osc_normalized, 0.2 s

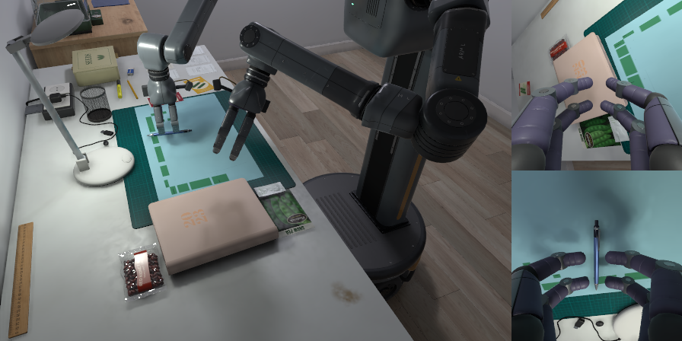R 688 -166 30, 0 0 -100, 13 99 0, 27, tips 22 -25 156, 22 22 156, -22 22 156, -22 -22 156. L 592 168 148, 51 23 -83, -33 -83 -44, 20, tips 22 24 174, 22 -16 173, -22 -16 173, -22 16 173. Camera 797 912 727, -27 -72 -64, -93 36 0

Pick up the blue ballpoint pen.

[0.002, -0.008, -0.039, 0.000, 0.000, 0.000, 0.75, 0.000, 0.015, -0.006, 0.000, -0.025, -0.013, 0.000, -0.025, -0.013, 0.000, 0.025, -0.013, 0.085, -0.148, -0.171, 0.149, 0.060, -0.102, 0.62, 0.000, 0.036, 0.015, 0.000, -0.063, 0.023, 0.000, -0.063, 0.023, 0.000, 0.060, 0.023]
